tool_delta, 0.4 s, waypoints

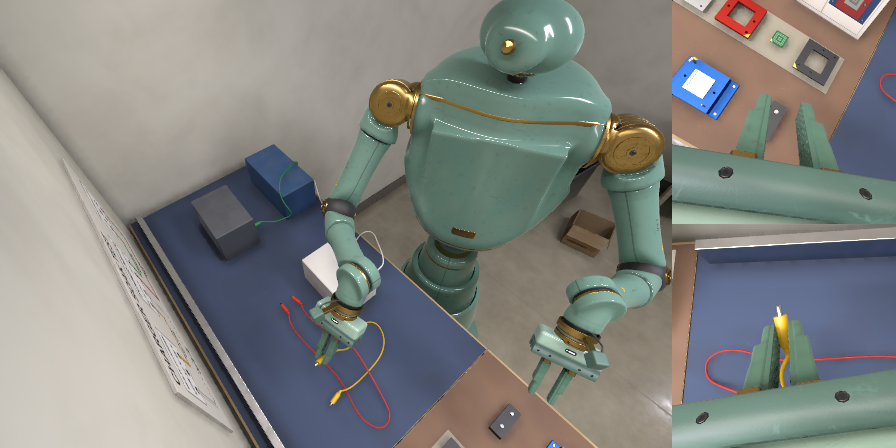R -56 804 279, -38 79 -49, -79 0 62, 10. L 379 763 188, -34 76 -55, -86 -1 51, 24. Base. Camera 1778, -3 77 63, 100 3 0

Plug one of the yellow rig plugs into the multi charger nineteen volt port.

R521505404499521500490 L500500500 B500500500
